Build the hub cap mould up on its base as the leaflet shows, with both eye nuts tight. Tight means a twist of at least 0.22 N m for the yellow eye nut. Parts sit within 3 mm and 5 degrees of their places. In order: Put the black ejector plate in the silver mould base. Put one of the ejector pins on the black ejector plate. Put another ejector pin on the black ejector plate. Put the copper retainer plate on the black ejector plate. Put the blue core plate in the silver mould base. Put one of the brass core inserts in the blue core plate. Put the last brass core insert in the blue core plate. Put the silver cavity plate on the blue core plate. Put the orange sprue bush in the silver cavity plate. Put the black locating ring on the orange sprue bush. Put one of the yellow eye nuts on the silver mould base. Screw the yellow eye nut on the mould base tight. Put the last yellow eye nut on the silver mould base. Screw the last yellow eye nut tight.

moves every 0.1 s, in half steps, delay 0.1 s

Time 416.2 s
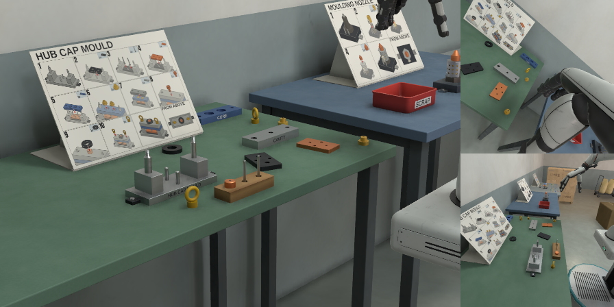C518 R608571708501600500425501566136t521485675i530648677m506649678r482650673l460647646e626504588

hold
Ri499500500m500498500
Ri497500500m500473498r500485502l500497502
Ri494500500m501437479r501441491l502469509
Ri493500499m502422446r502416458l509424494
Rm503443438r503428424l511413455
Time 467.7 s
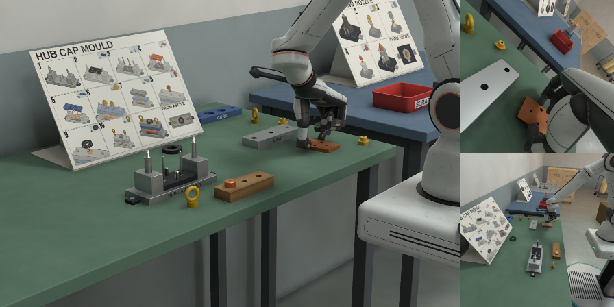C518 R553647716505600498560498580027t523534658i523601660m509562601r486557590l470556581e587512634

R501500498t501510498i502489497m500500496r500500496l500501497
R501496498m500500496r499501496l500501497
R501492498t501512496i502488495m500500496l500501497
R501486498
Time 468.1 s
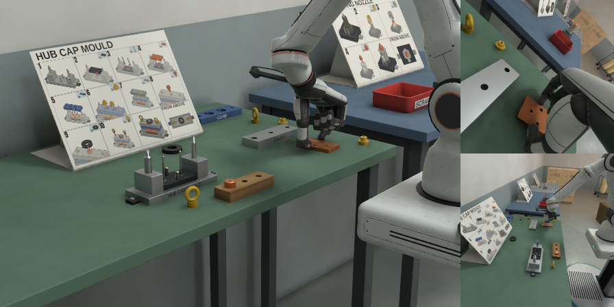C518 R553647716506600498560498580027t523534659i523601661m509562595r486558585l470558577e587512634

R500480500t501513495i502487495m500501498r500502498l500500498
R502474501
R503468500t500515494i502486494m500501498r500502498
R501466498
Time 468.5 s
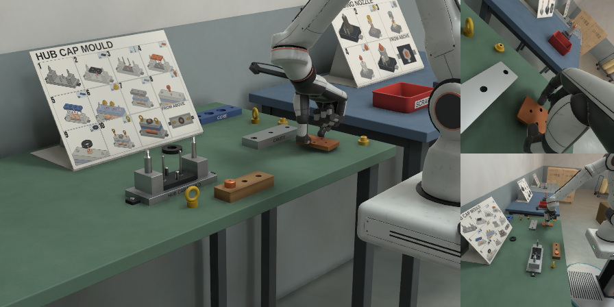C518 R553644716506600498560498580027t524533659i523601660m509563592r486560582l469558574e588511632

R501470498t500516494i502484494m500501498r500501498l500501499
R501482498
hold
R500496500
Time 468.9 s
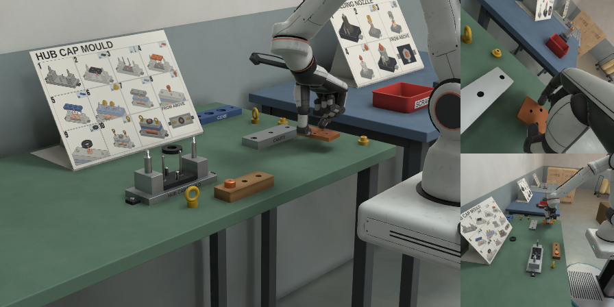C518 R553639716506600498560498580028t524533659i523601660m509564590r486561581l469559573e590510630

hold
hold
hold
R498488496500498500500
R490478490500496500500
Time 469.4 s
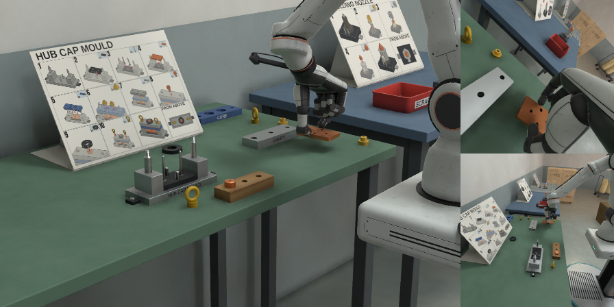C518 R553639716506600498560498580028t523533659i523601660m509564590r486561580l469559573e590510630

R472472474500490500500
R453470459500484500500
R438468447500478500500
R428468439498472499500
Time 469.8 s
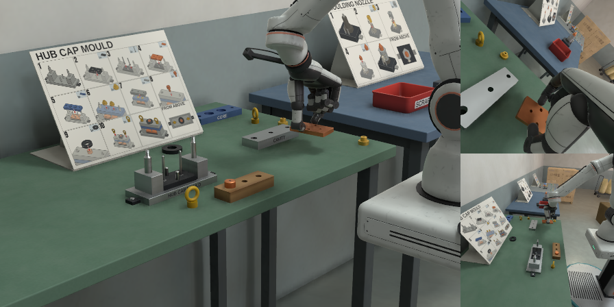C518 R547634711506600499554498584028t523533659i523601660m509564590r486561580l469559573e592508626

R427470438497468500500
R427470438497466500500
R428470439499466502500
R427472441498464503500
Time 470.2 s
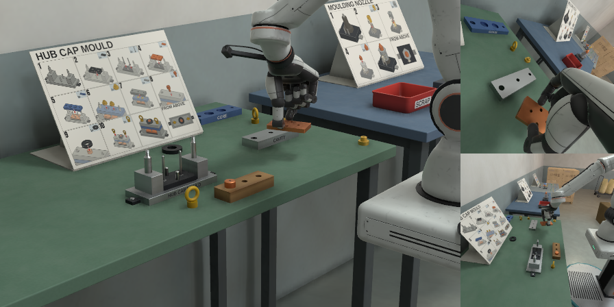C518 R531628698507600500533497594028t523533659i523601660m509564590r486561580l469559573e594507619

R431474442496464502500
R433474443497464500500
R433474446499466502500
R432474444498464503500
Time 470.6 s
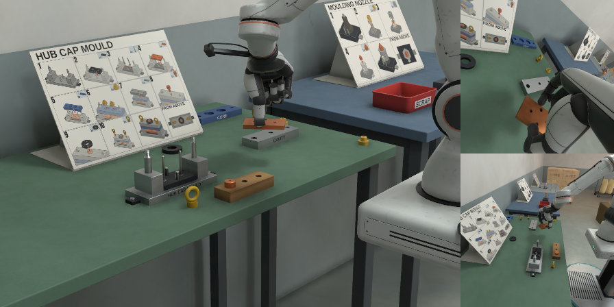C518 R516623685507600502507498600028t524533659i523601660m509564590r486561580l469559573e595506614

R433476443498464503500
R435476444499464502500
R433476446499464502500
R430476443496464502500
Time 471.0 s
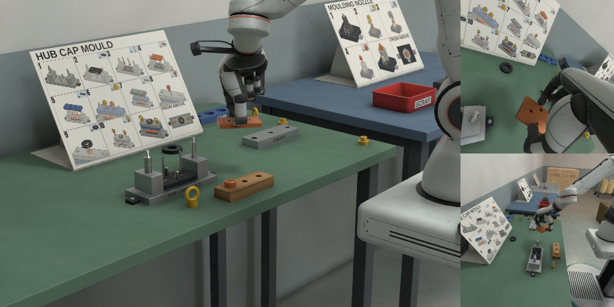C518 R501619672506600504480498598028t524533659i523601660m509564590r486561580l469559573e596505612

R430478440496466502500
R427478441499464502500
R425482440499466502500t500517493m500500499r499501499l501500499
R424486438498468503500
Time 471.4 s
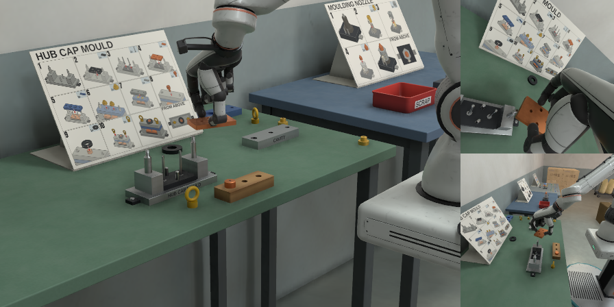C518 R485615659506600504454499589028t523533659i523601660m509564590r486561580l469559573e593506610

R427500441498470503500
R432512444499472502500
R455532463499476502500
R479544481498482503500
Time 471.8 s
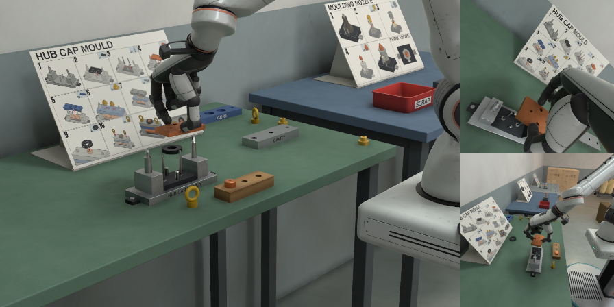C518 R469615645505600505436499576028t523533658i523601660m509564589r485561580l469559572e585508609

R495540494498490503500
R500522500499494504500
R503508502
hold
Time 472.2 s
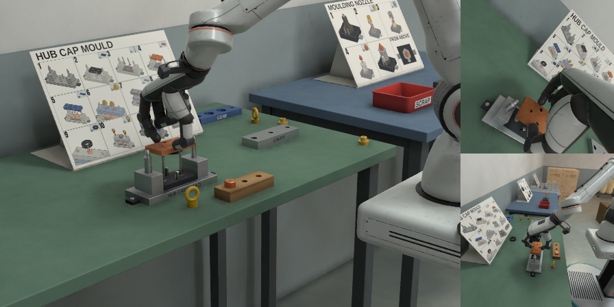C518 R466624643504600505428499570028t523533658i523601660m509564589r485561580l469559572e581510610

hold
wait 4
R503494502
hold
hold
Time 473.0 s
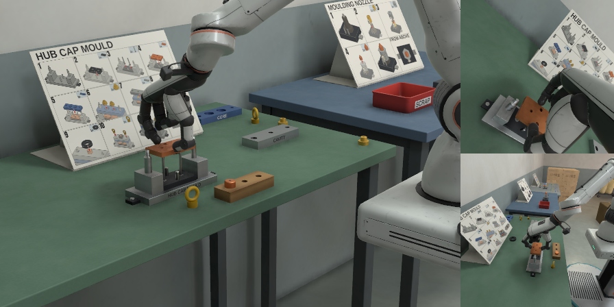C518 R466624643503600505428499570028t523533658i523601660m509564589r485561580l469559572e581510610

hold
R503496500
R504498498502500501500
R507502498
R506504499
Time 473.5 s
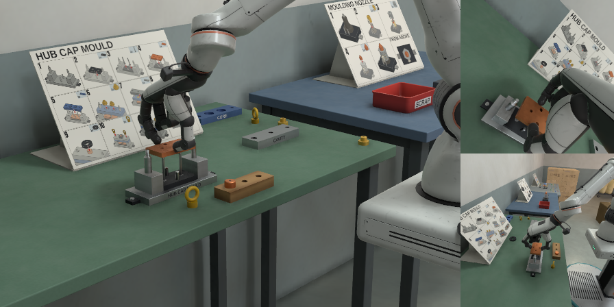C518 R466625643503600505428498570028t523533658i523601660m509564589r485561580l469559572e581510610

R503504500
R503506500
R503506500
R503506500
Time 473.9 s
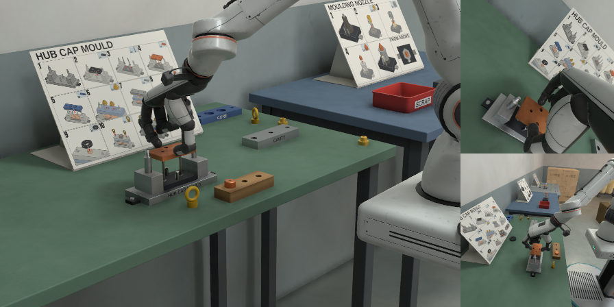C518 R466627643503600505428498570028t523533658i523601660m509564589r485561580l469559572e581510610

R502504501
R503504500
R503504500
R503504500
